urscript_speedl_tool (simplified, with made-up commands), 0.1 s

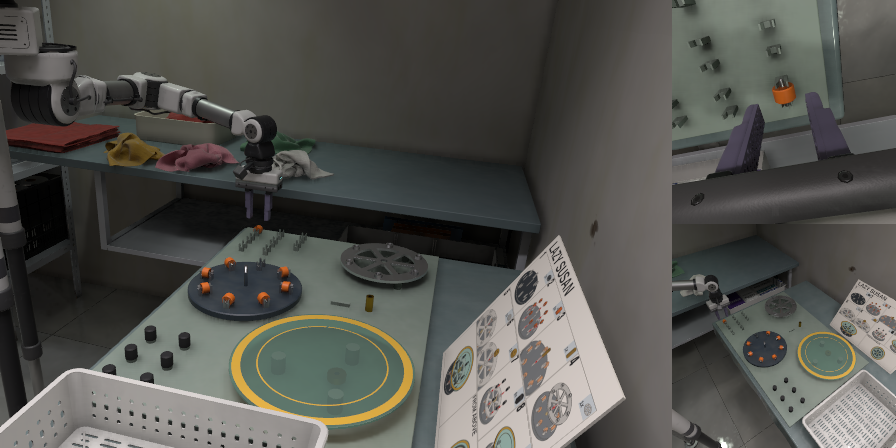R -168 510 1349, 0 100 0, -97 0 23, 37. Base. Camera 579, 2 36 93, 100 -7 0

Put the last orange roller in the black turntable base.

speedl(in_tool([-0.001, -0.001, 0.112, 0.00, 0.00, 0.00]), a=5)
rq_move(168)
set_base([0.000, 0.000, 0.00])
